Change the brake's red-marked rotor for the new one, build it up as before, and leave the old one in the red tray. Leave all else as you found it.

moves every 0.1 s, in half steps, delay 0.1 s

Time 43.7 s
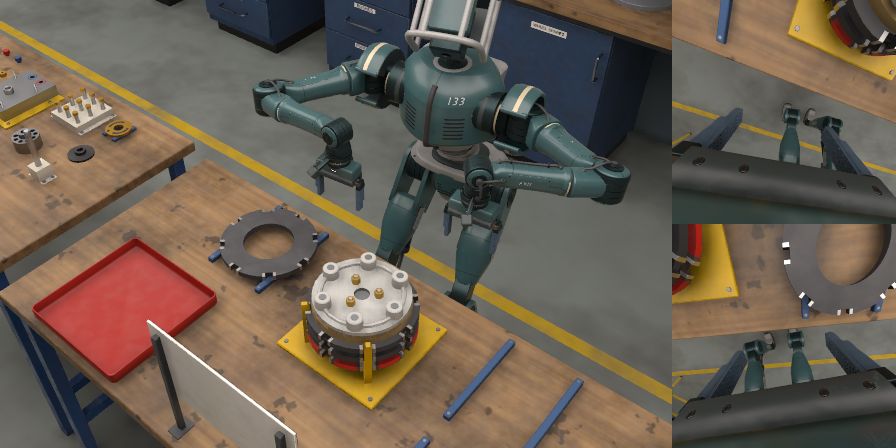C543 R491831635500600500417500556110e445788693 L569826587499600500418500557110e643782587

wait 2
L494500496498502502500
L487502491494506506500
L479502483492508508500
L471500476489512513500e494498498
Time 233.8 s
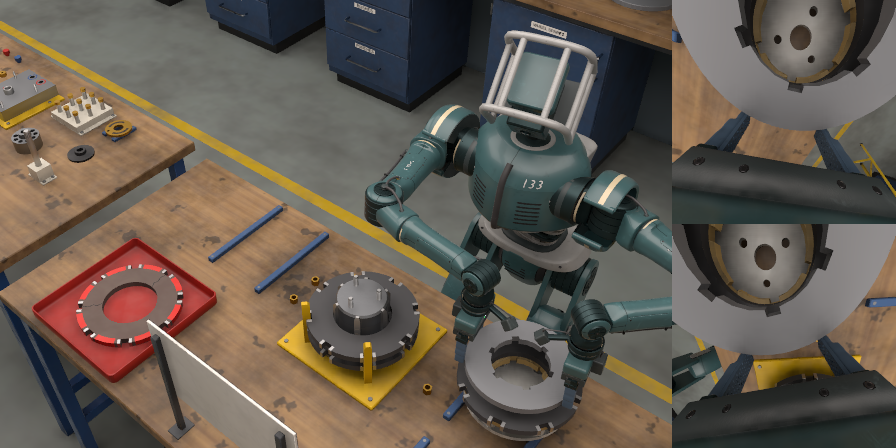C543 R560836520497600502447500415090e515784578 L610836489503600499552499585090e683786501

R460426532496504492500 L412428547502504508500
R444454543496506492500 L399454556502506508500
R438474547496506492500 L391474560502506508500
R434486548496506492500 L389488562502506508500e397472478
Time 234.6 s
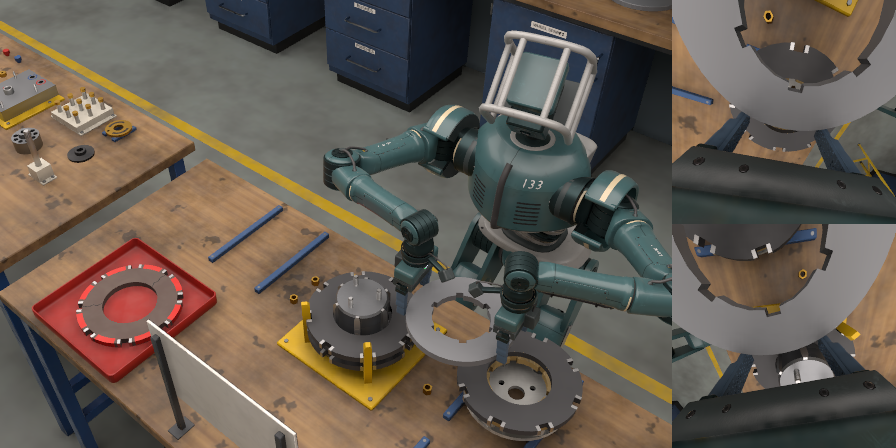C543 R528822540497600502442500419090e491778603 L576821506504600499559499581090e647775491

R432492548496506494500 L387492564502506508500
R432492548498506494500 L387492564503504510500
R430492546498506494500 L389492564503504510500
R430492546496506494500 L387492564503504510500
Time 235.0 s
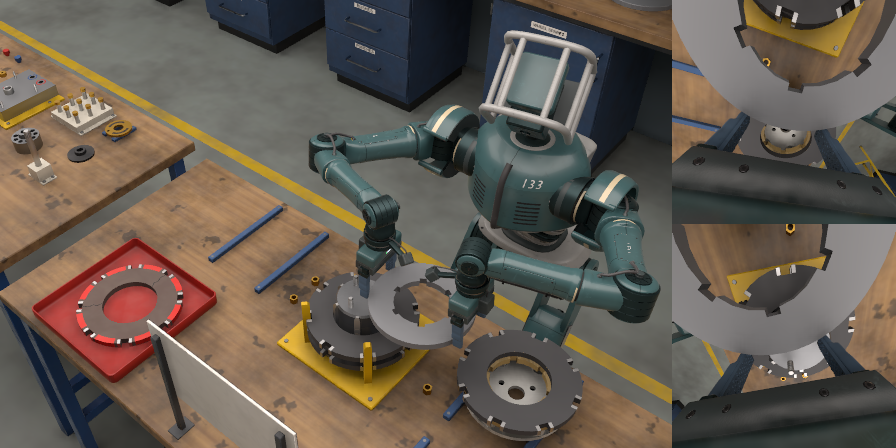C543 R507821554498600502438500422090e482781625 L553822519504600499562498578090e619773495

R430494548496506494500 L387492566502506508500
R432494546496506494500 L391492566502504508500
R438498541 L399496562503504510500
R455516528498504496500 L419516550
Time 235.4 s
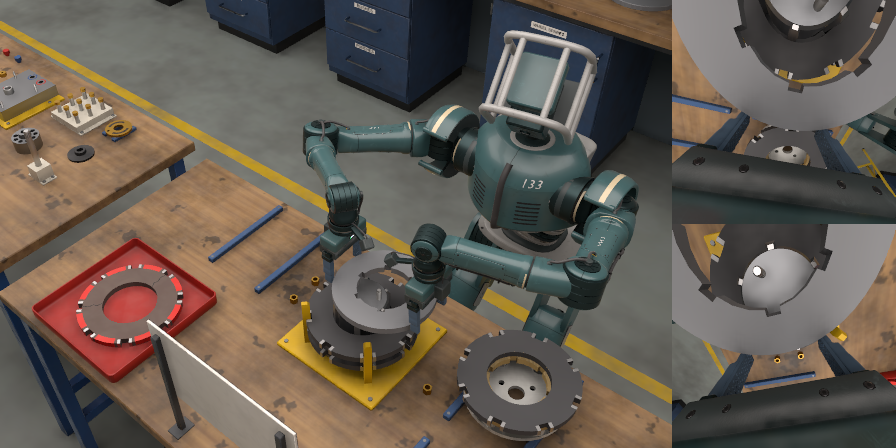C543 R490821565498600501435500424090e480782637 L535822528504600499565498576090e603772502

R477536515 L442536539502502508500
R498544500 L463542528
R512542493 L479540521
R517534489 L485532517
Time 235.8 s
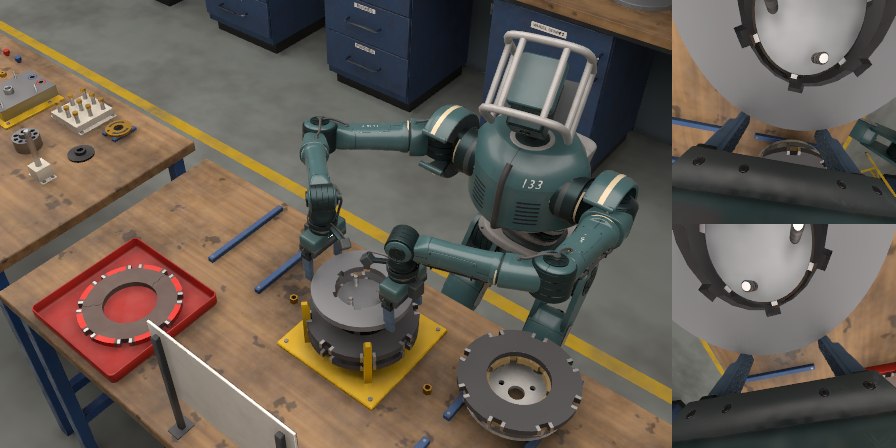C543 R481830572498600502433500426090e479787645 L524831533504600498567499574090e593777508

R517524487 L487522517
R517510487 L487508517
hold
R517494489496500494500 L487492517
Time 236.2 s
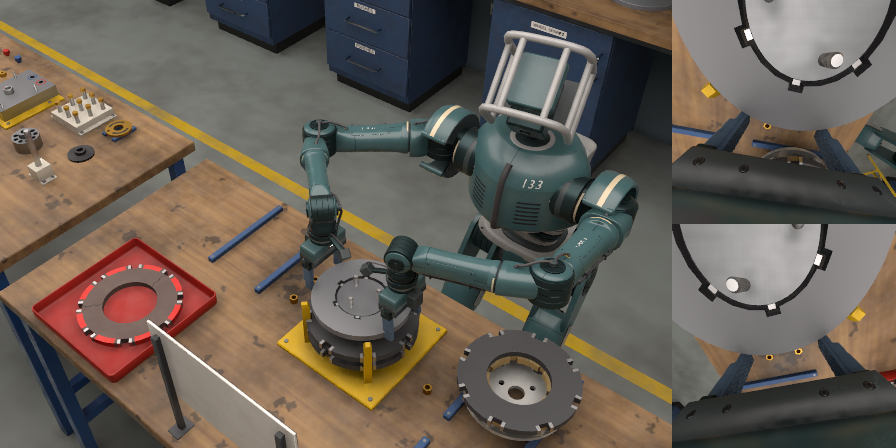C543 R481836572498600502433500426090e479789646 L524836534503600498567499574090e593779508

hold
R517498487 L487496517
R517516487 L487514517
R517536487 L487534517
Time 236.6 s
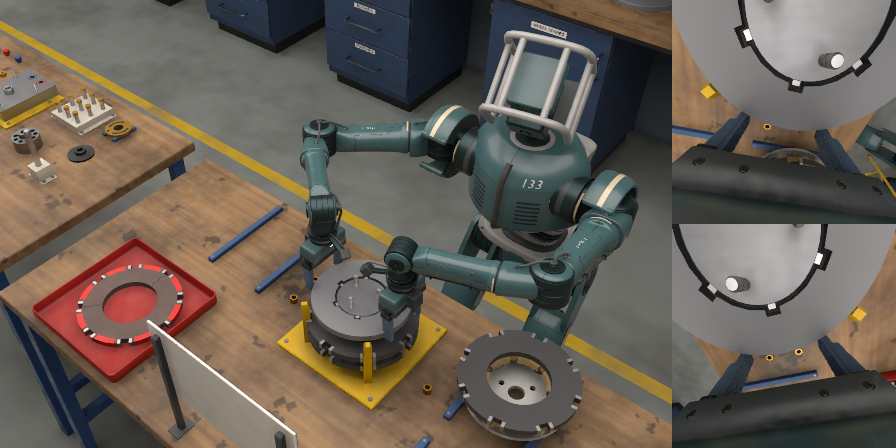C543 R481836572498600501433500426090e479789646 L524837534503600498567499574090e593780508

R517542487 L487540517
R517536489 L487534515
R514522491 L491520513
R508510496 L496508508
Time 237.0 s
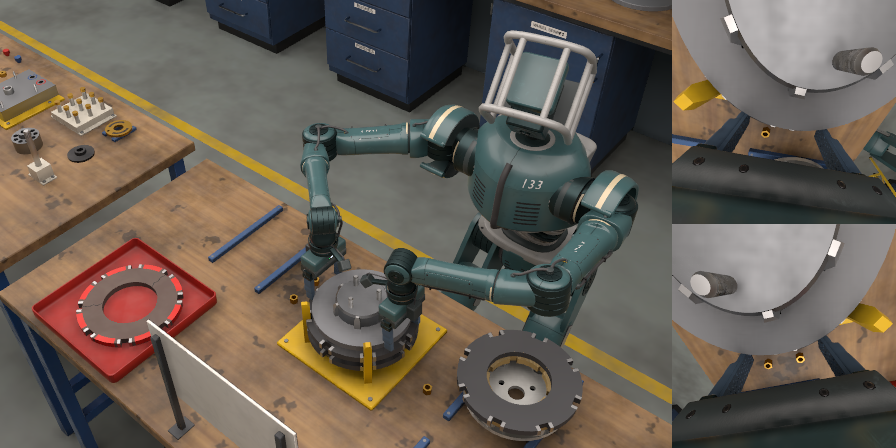C543 R481846572498600501433500426090e480793646 L524847534503600499567499574090e593785507

R498498504e500496508 L506500500
R491490513e501492514 L514492491
R489464513e499482514 L513464489
R494438504 L506436494e514464495
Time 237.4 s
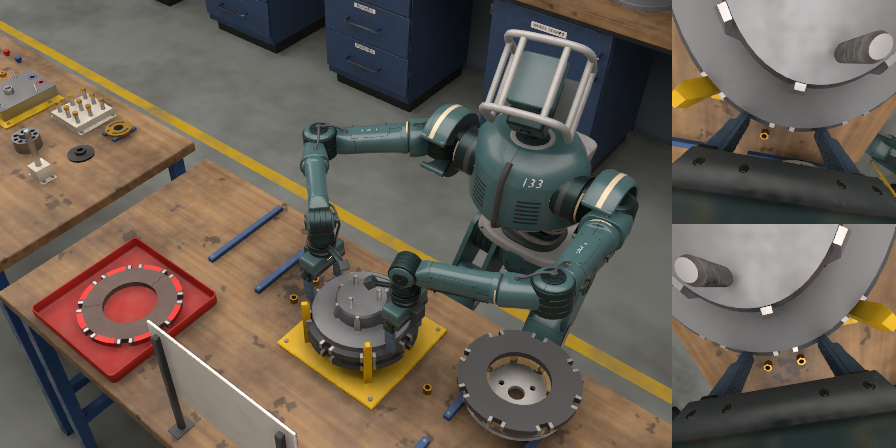C543 R479845573500600500433500426089e480791649 L526845533501600500567500575089e596783505

R502416498 L504416498
R510406493 L510408495
R531428482500498500500 L535428482500498500500
R554454465 L562454467
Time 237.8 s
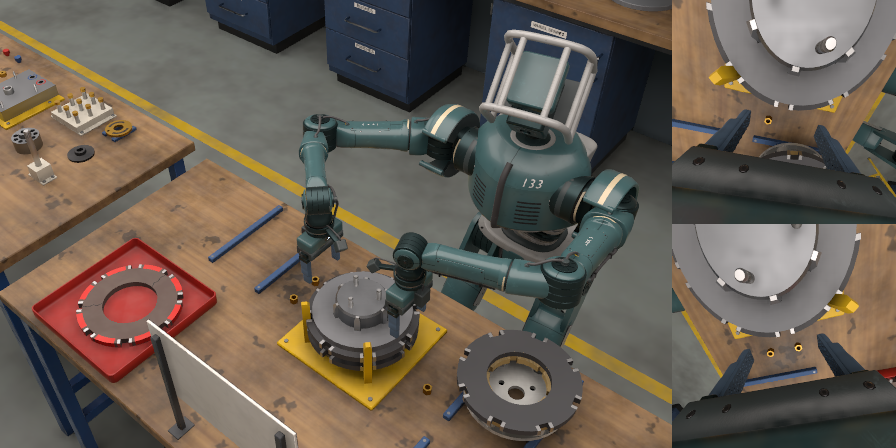C543 R481827572500600500433500426089e480784646 L528827531500600500567500575089e600773504

R572478452500496500500 L584480453502498500500
R581494448 L591494449502496500500
R583500447500496500500 L595500449
R583500447 L595500451500496498500
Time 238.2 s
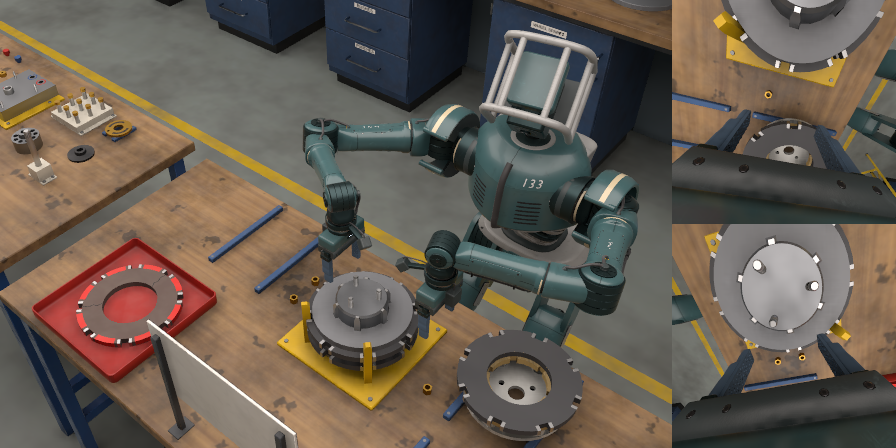C543 R497823562500600500435500424089e481782633 L547823521499600500565500576089e621773494

R583500447500496498500 L595500451500496498500
R583500447 L595500449500496498500
R583500447500496500500 L595500449
R581500448 L595500449502496500500
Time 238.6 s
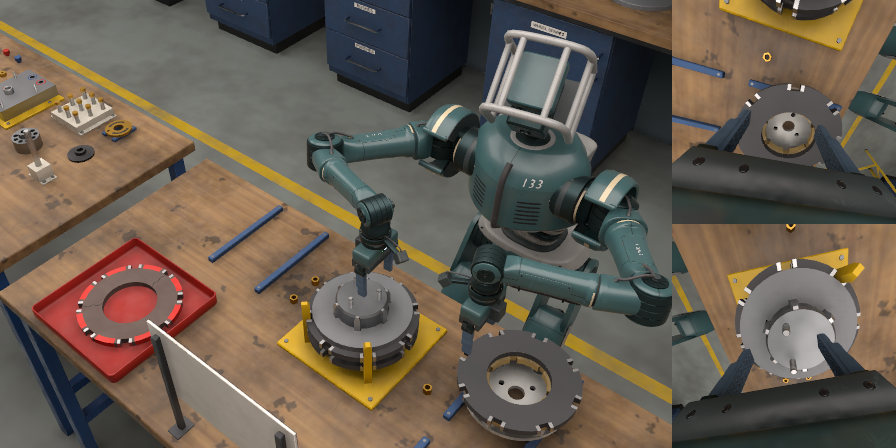C543 R515823551500600500437500422089e485781616 L568823510500600500563500578089e643775491

R581500448500496500500 L595500449
R581500448 L597500451500496498500
R583500447500496500500 L595500451
R583500447 L595500451500496498500
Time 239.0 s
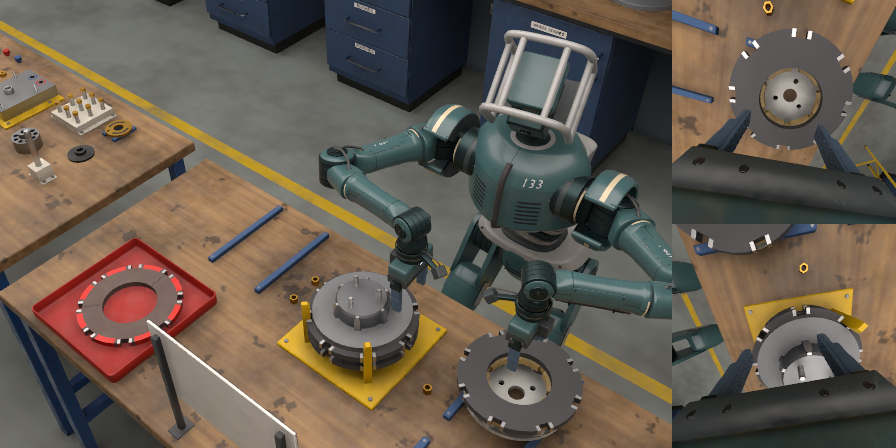C543 R534823539500600501439500421089e494780599 L589823499500600500560500580089e666780494

R581504448498496500500 L595504451
R579514450 L591514451500498500500
R568538456498498498500 L580540458500496500500
R552562465500498498500 L562562469
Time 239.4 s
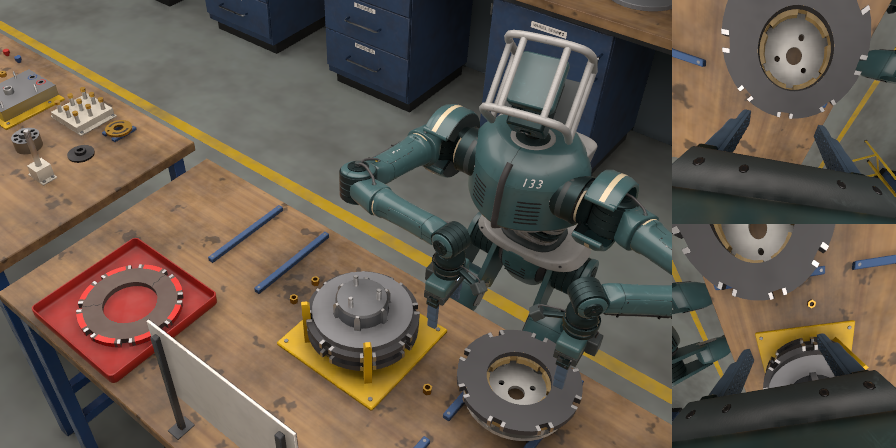C543 R549824529500600500441500419089e504779588 L607825489500600500559500581089e681783500

R529564480500498500500 L535564482
R512552493 L514552493
R502530498 L504528500
L500508500
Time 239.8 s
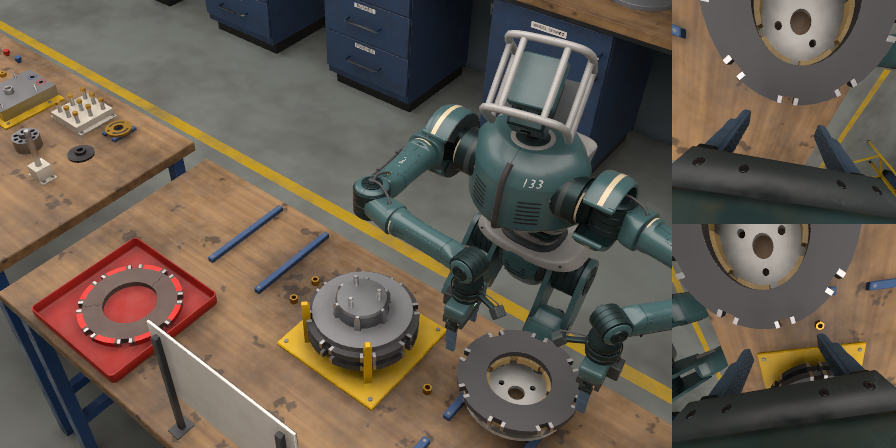C543 R557838524500600500442500419089e509786582 L616838484500600500558500582089e689788505

hold
hold
hold
hold
R500524502500498500500 L498524498500498500500
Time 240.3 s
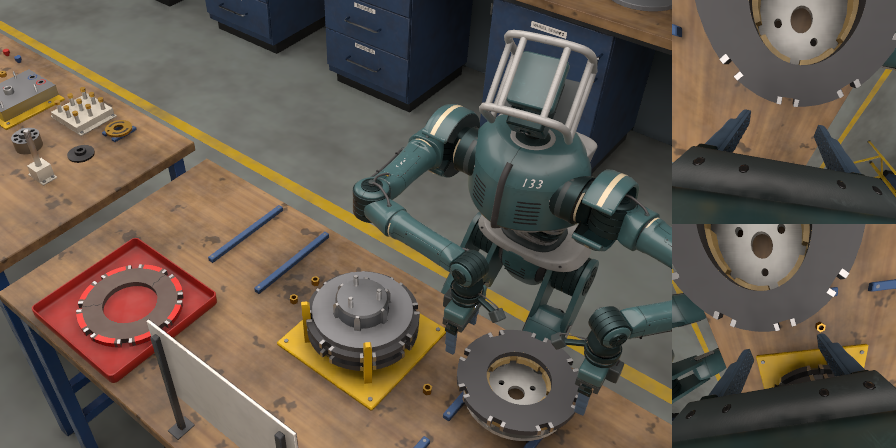C543 R557838524500600500442500418089e509786582 L616838484500600500558500582089e689788505

R500550502 L498548496
R500564500500498500500 L498564496
R502564498 L496564498
R512544491 L488544507
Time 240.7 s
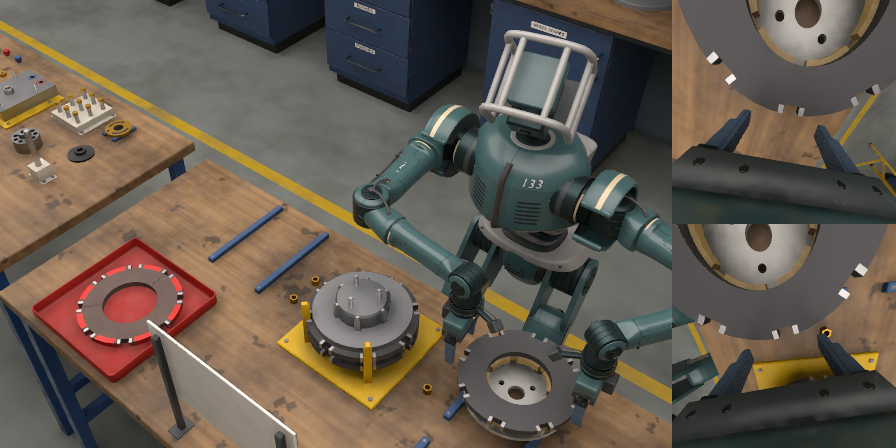C543 R557851524500600500443500418089e509793582 L615851484500600500557500582089e688790504

R519520487 L481518513e485496489
R519502487 L483502513e487492489
R517492489 L483490513
R519468487 L481466513
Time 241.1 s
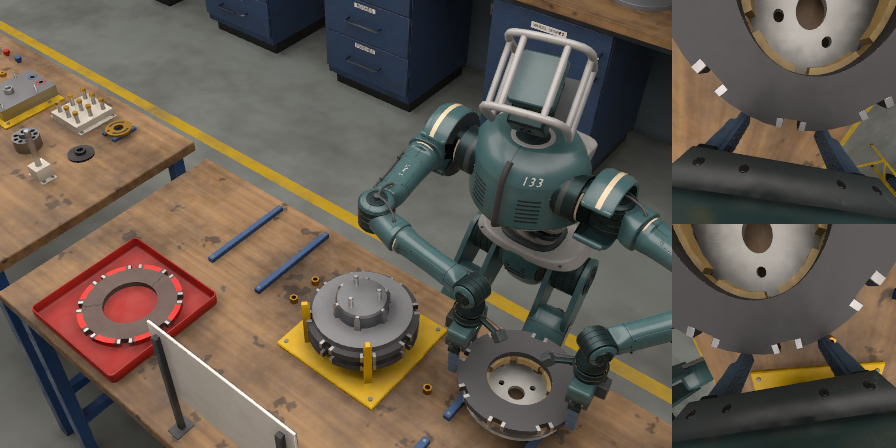C543 R559853523498600502444500417089e512793580 L614853485502600499557500582089e686789503

R519438489 L479438513502500504500
R516408493 L475410517
R510394497 L467396522
R494394508 L449398529502502506500
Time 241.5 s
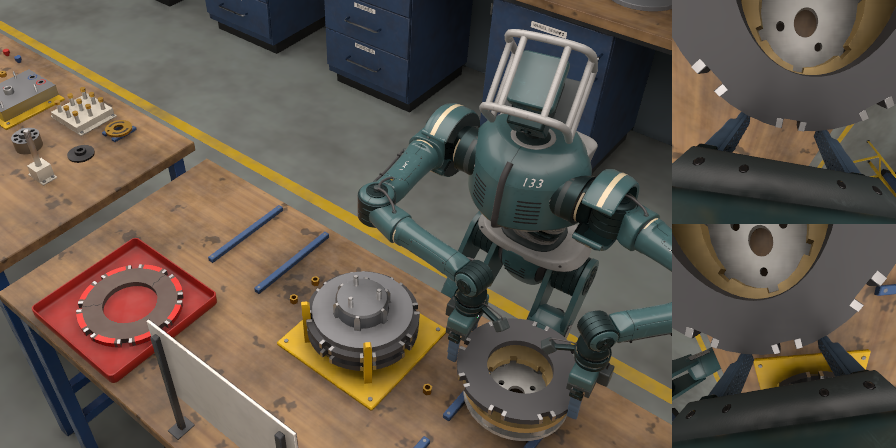C543 R557838523497600502444500417090e511785581 L612837485503600499557500582089e684786502

R477404519494506492500 L432408540e446468473
R460426532494506492500 L413428549502504506500e430462468
R446446539496508492500 L399448556502504506500e416464467
R440466543496508494500 L391470560502506508500e408472469
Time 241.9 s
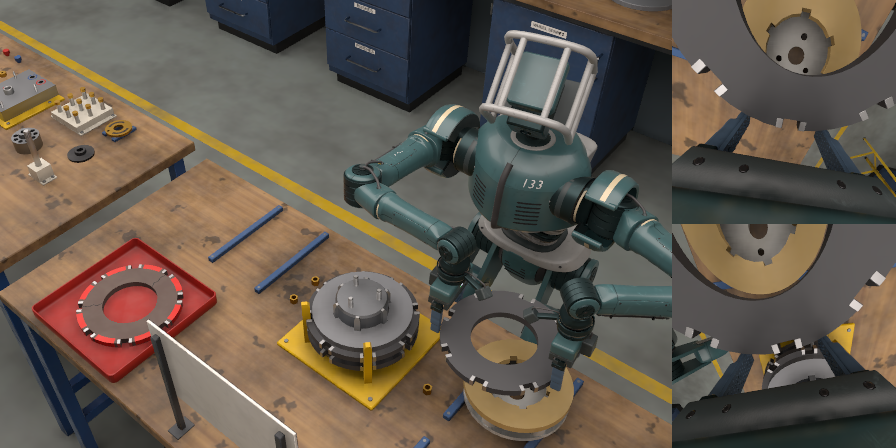C543 R544823532497600502442500419090e501779591 L599823492503600499559499581089e671780496

R436482546496508494500 L389484562502506508500e403472475
R436488548496508492500 L387490564502504508500e399478479
R434490548496508492500 L387490566502506508500e397482486
R434490548496508494500 L387492564502506508500e394482494
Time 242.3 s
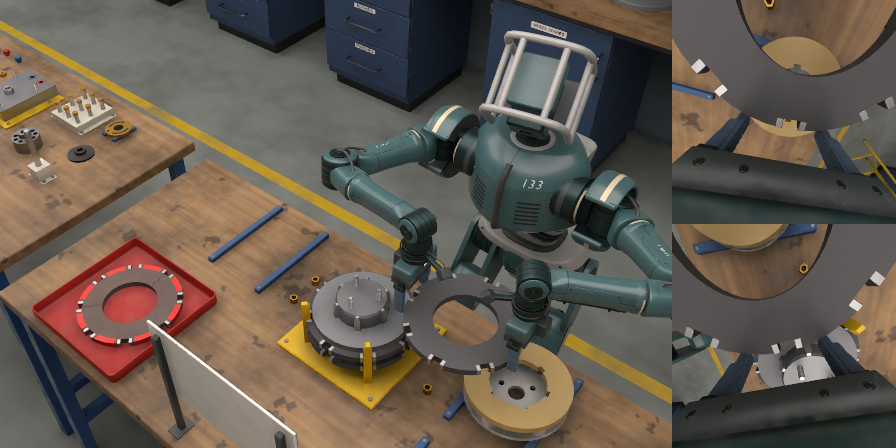C543 R525822544497600502439500421090e489780607 L578822503504600499562498578089e650775491

R434492546496508494500 L387492564e392482502
R434492546496508494500 L389492564502504508500
R432490546494508494500 L387492566503504510500
R432490546494508494500 L389490566503504510500
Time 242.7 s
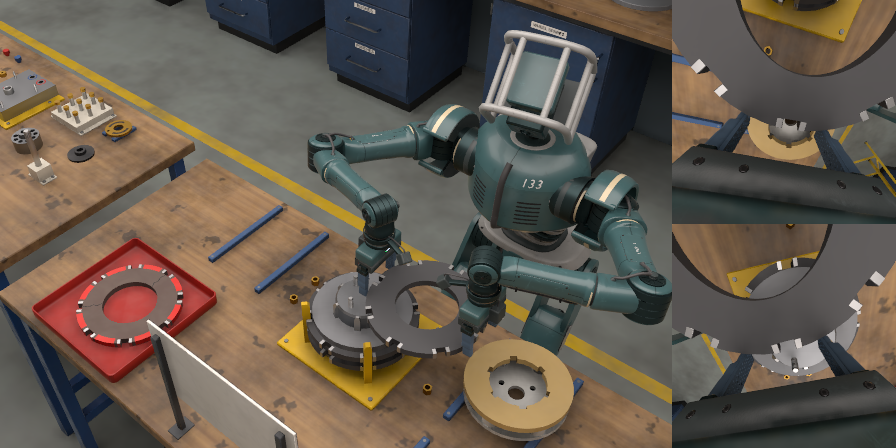C543 R509822555497600502436500423090e483781621 L561822512504600499565498576089e633773492

R432490544496508494500 L389490566502504508500
R432490544496508494500 L389490566502504508500
R432492544496508494500 L391492566503504510500
R440500539 L399498564503504510500
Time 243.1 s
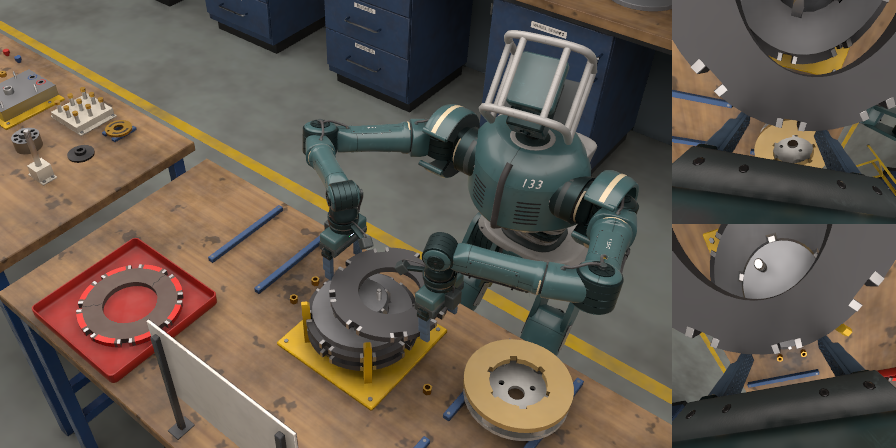C543 R488822569498600502432500426090e480783641 L538823524504600499569499573090e607772500

R452512531496506496500 L413508557
R477530513 L440528541502502508500
R500546498 L465546528
R513544489 L481542521
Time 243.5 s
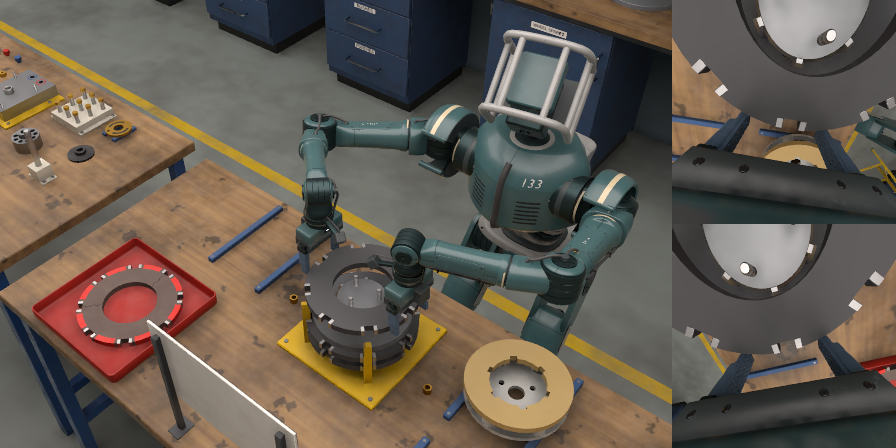C543 R479828576498600502431500428090e480786648 L527829529504600498570499571090e597774506

R517532487496502494500 L485530519
R517524487 L487522519
R517520487 L487520519
R517508485 L487508519
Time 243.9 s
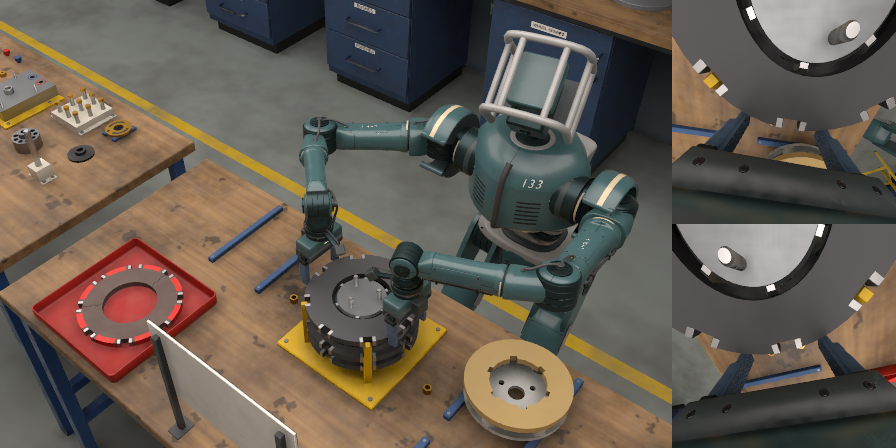C543 R478838576498600502430500428090e480790650 L527838529503600498570499571090e596780506

L487496519
hold
hold
R517508485e498494494 L487504519
R515522487e502502492 L487520519
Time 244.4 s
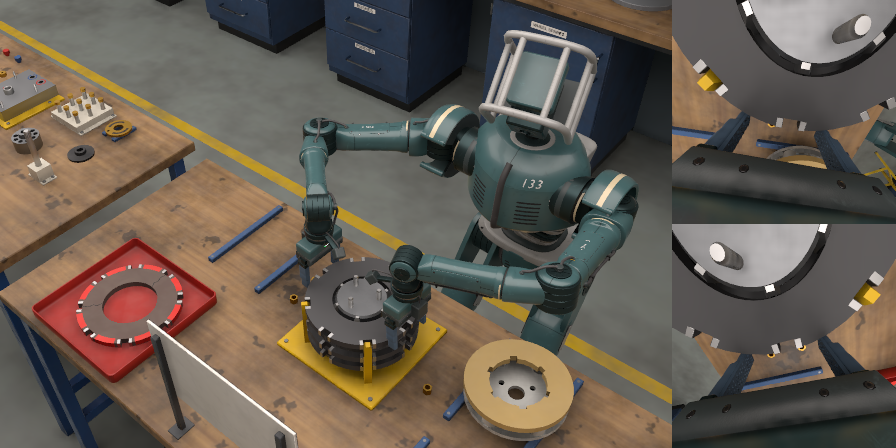C543 R478839576498600502430500428090e480790650 L527839529503600498570499571090e596781506

R515520487 L489520517
R512512491 L493510512
R502504502 L504504504
R493498510 L512498493
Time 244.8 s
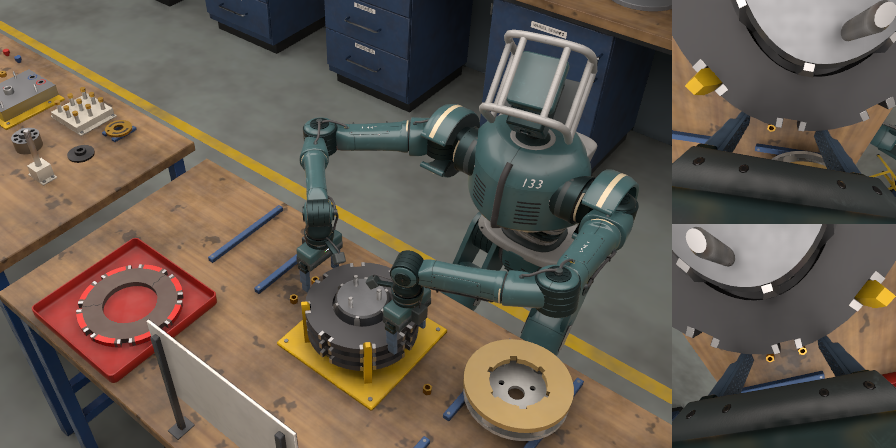C543 R478843576499600500430500428090e480791651 L527843530501600499570500571090e597783505

R489474513 L513474489
R494444506 L508444494
R504420498 L508420496
R515414489 L516412491
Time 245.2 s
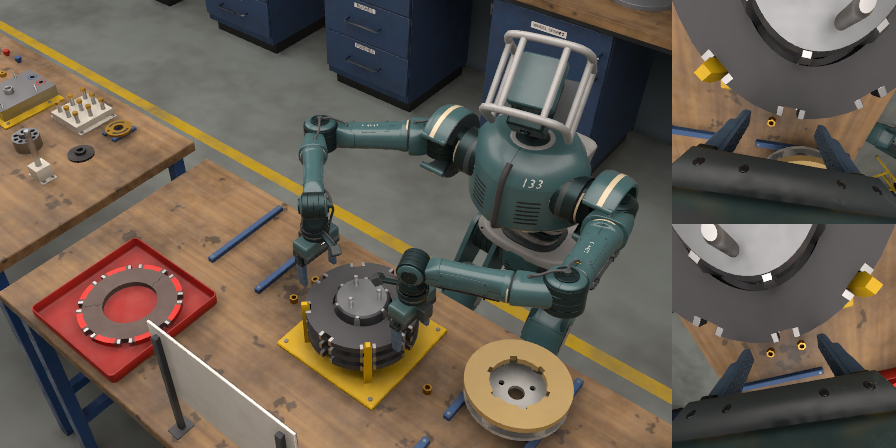C543 R477835577500600500430500429089e480788652 L529835528500600500570500571089e600777503

R541434472500496500500 L541434480502496500500
R566464454500494500500 L568466470502494500500
R579486442502494500500e500482434 L584488461500494500500
R585496439502494500500 L590496457500494500500
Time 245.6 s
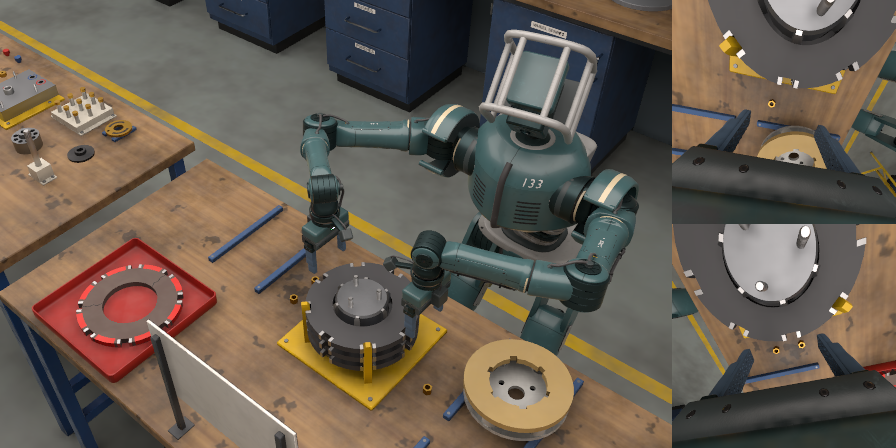C543 R488823570500600500432500427089e480784641 L540823523500600500568500573089e613773497

R587500439500494500500 L592500457500494498500
R589500439498494500500 L590500459500494498500
R589500439500494500500 L590500459502494498500e595504483
R587500439500494498500 L592500457502494500500e598502491
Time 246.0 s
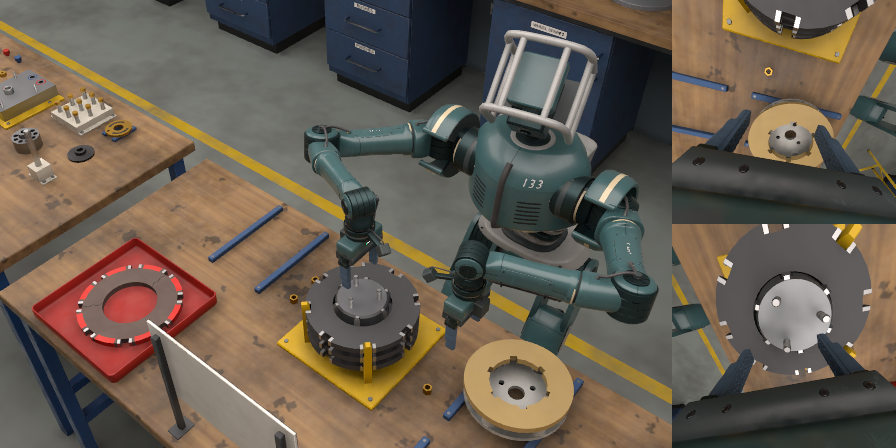C543 R505823558500600500435500424089e481782629 L557823515500600500565501576089e629774492

R587500437500494498500 L592500457500494500500
R587500439498494500500 L590500459500494498500
R589500439498494500500 L590500457500494498500
R589500439500494500500 L590498457500494500500
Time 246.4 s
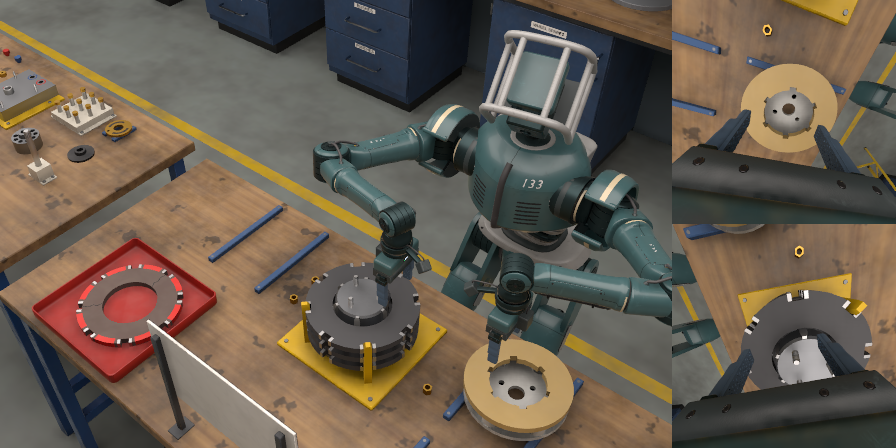C543 R526823543500600500439500421089e490781605 L580823504500600500561500579089e656777492

R589500439500494500500 L590498457500494500500
R587502439498494500500 L588502459500494498500
R585512441498494500500 L588514459500494498500
R581528446500494500500 L584530461500494500500
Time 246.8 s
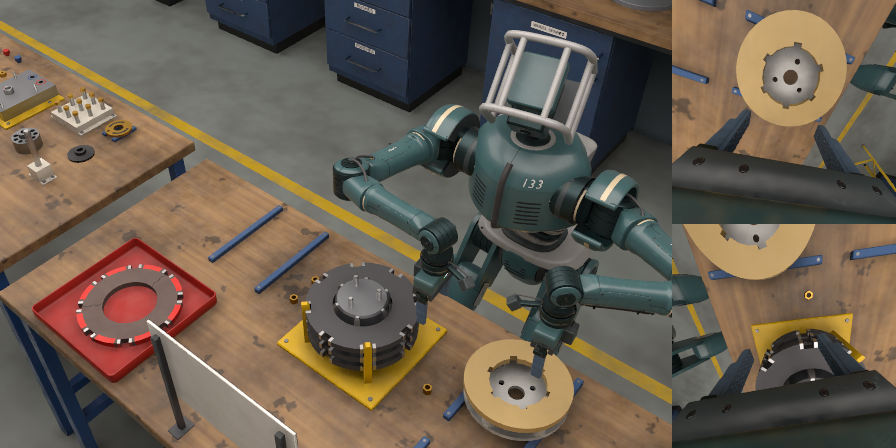C543 R546824530500600500443500418089e504780588 L599824495500600500557500582089e676782498

R568556454500494500500 L568556468500494500500
R548576467 L549576477
R525574483498498498500 L527574486
R510558493 L510556495500500498500
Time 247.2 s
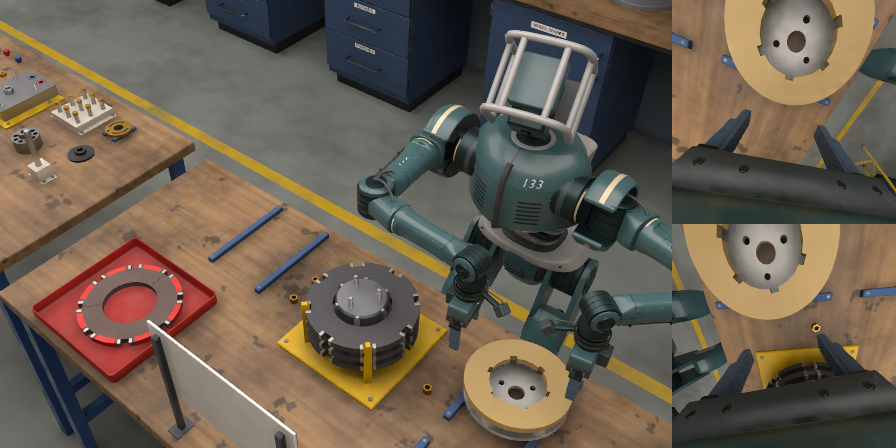C543 R559834522499600501446500416089e512784580 L612835489499600500554500584089e686786503

R502530498 L502530500
R500510500
hold
hold
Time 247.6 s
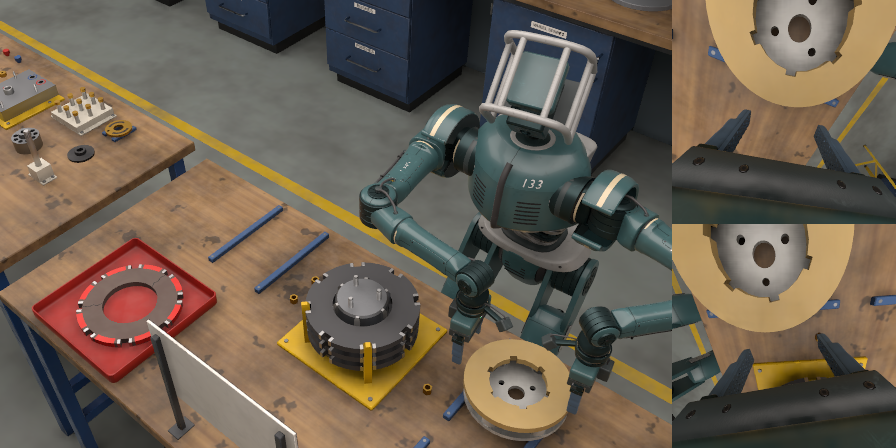C543 R560842521500600500446500416089e513789580 L613843488500600500554500584089e687788504

hold
R500522500 L498522498
R500548500500498500500 L498546498500498500500
R500564502 L498560498
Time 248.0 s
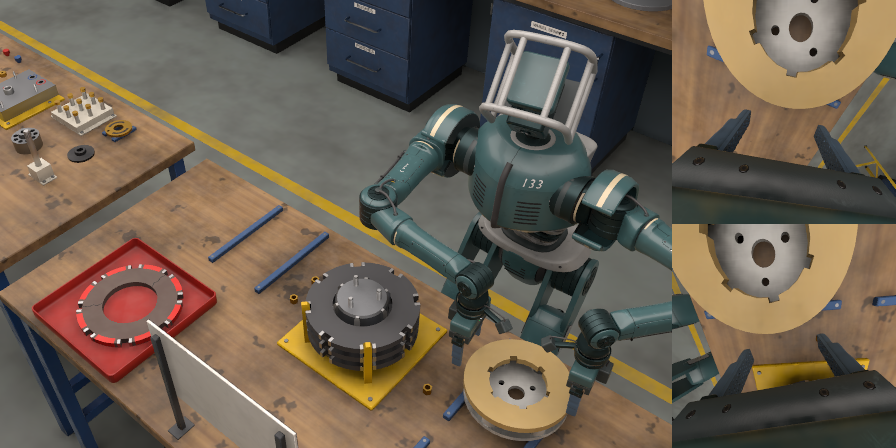C543 R560847521500600500446500416089e513791580 L613847488500600500554500584089e687789503

R504562500 L496560500
R512542495 L488540505e487500491
R519518489 L481518511
R519500489 L481500511
